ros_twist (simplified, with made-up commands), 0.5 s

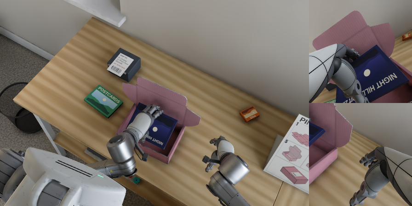R 524 -222 120, -7 27 -96, 99 11 -4, 100, tips 9 -7 134, 25 109 136, 6 110 136, -12 110 132. L 529 34 133, 45 -9 -89, -89 0 -45, 104, tips 7 21 128, 25 -118 132, 7 -118 134, -11 -118 129. Base. Camera 1 -203 1323, 46 20 -87, 45 -89 3

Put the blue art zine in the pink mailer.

right_twist: {linear: {x: 0.000, y: 0.000, z: 0.000}, angular: {x: 0.00, y: 0.00, z: 0.00}}
right_gripper: {position: 0.100}
right_thumb: {thumb_x: 0.000, thumb_y: 0.000, thumb_z: 0.000}
right_index: {index_x: 0.000, index_y: 0.000, index_z: 0.000}
right_middle: {middle_x: 0.000, middle_y: 0.000, middle_z: 0.000}
right_ring: {ring_x: 0.000, ring_y: 0.000, ring_z: 0.000}
left_twist: {linear: {x: 0.017, y: 0.002, z: -0.111}, angular: {x: 0.00, y: 0.09, z: 0.02}}
left_gripper: {position: 0.104}
left_thumb: {thumb_x: -0.001, thumb_y: 0.004, thumb_z: -0.002}
left_index: {index_x: 0.000, index_y: -0.002, index_z: -0.001}
left_middle: {middle_x: 0.000, middle_y: 0.000, middle_z: 0.000}
left_ring: {ring_x: 0.000, ring_y: 0.000, ring_z: 0.000}
cmd_vel: {linear: {x: 0.000, y: 0.000}, angular: {z: 0.000}}
